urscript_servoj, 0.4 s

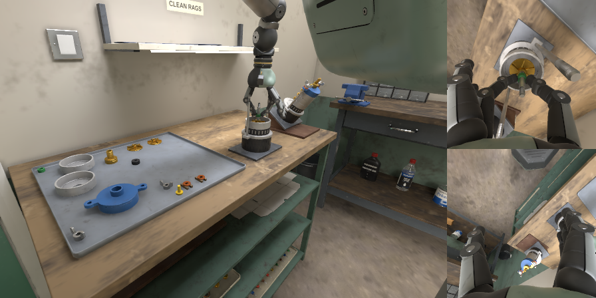R joints 140 36 -123 121 -70 33 79, 449 -185 362, 0 0 -100, 0 100 0, 126, tips 0 -75 145, 23 74 147, 0 74 147, -23 74 147. L joints 101 9 -120 71 -66 19 46, 616 80 149, -1 0 -100, 28 96 0, 13, tips 0 17 145, 23 -84 143, 0 -13 146, -23 -86 142. Torso joints 833. Base. Camera -153 219 343, 92 -2 -40, -2 -100 2
servoj([2.4495, 0.6293, -2.1444, 2.1046, -1.2164, 0.5841, 1.3777]) # right
rq_move(0) # right
set_thumb([0.000, -0.075, 0.145]) # right
set_index([0.023, 0.074, 0.147]) # right
set_middle([0.000, 0.074, 0.147]) # right
set_ring([-0.023, 0.074, 0.147]) # right
servoj([1.7555, 0.1585, -2.1029, 1.2315, -1.1562, 0.3401, 0.8083]) # left
rq_move(229) # left
set_thumb([0.000, 0.017, 0.145]) # left
set_index([0.023, -0.084, 0.143]) # left
set_middle([0.000, -0.013, 0.146]) # left
set_ring([-0.023, -0.086, 0.142]) # left
set_torso([0.833])
set_base([0.000, 0.000, 0.0000])

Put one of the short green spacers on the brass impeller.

servoj([1.7340, 0.1556, -2.1078, 1.2234, -1.1420, 0.3253, 0.8072]) # left
rq_move(255) # left
set_thumb([0.000, 0.012, 0.143]) # left
set_middle([0.000, -0.006, 0.144]) # left
set_base([0.000, 0.000, -0.0001])
